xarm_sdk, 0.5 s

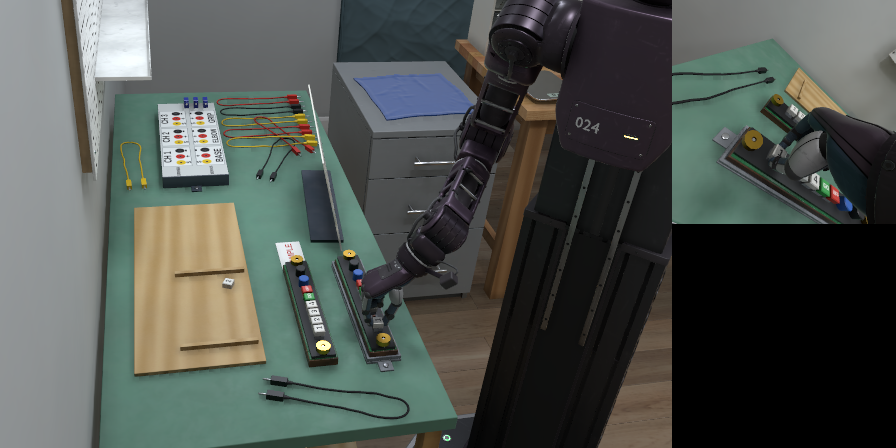R 248 -262 48, 1 0 -100, 66 -75 1, 5, tips 14 27 104, 13 51 105, 6 37 53, -9 36 47, -18 36 43. Base. Camera 1178 162 896, -73 -41 -54, -53 85 7
arm.set_servo_cartesian([247.7, -261.9, 48.5, 179.6, -0.4, 41.5])
arm.set_gripper_position(49)
arm.move_thumb(13.9, 26.8, 104.4)
arm.move_index(13.1, 50.5, 105.2)
arm.move_middle(5.5, 37.4, 53.1)
arm.move_ring(-8.7, 36.2, 47.2)
arm.move_little(-18.4, 35.5, 42.9)
base.move(0.0, 0.0, 0.0)

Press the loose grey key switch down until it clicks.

arm.set_servo_cartesian([246.4, -261.8, 44.9, 179.9, -0.3, 41.5])
arm.set_gripper_position(0)
arm.move_thumb(15.7, 57.9, 89.4)
arm.move_index(19.3, 20.6, 89.1)
arm.move_ring(-8.9, 35.5, 46.8)
arm.move_little(-18.0, 35.1, 42.9)
